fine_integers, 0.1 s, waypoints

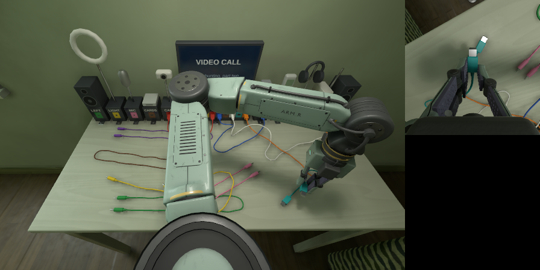R 457 -306 98, -6 3 -100, 42 91 0, 16. Base. Head 0 50. Camera 233 0 579, 65 0 -76, 0 -100 0
45701,-30586,9751,-6641,-30036,-247,1591,0,0,0,16,8675

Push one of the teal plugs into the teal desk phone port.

52667,-31760,11256,8184,-29709,247,995,-5,47,-1,13,8642
